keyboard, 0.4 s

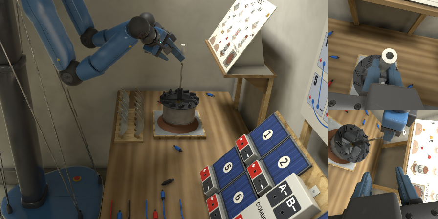R 33 445 1267, 48 59 65, 45 -80 39, 46. L 97 526 1431, 71 71 4, 6 0 -100, 17. Base. Camera 893, 2 49 87, 100 -4 0

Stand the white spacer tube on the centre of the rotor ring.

L> d2 f11 w1 j2 x17
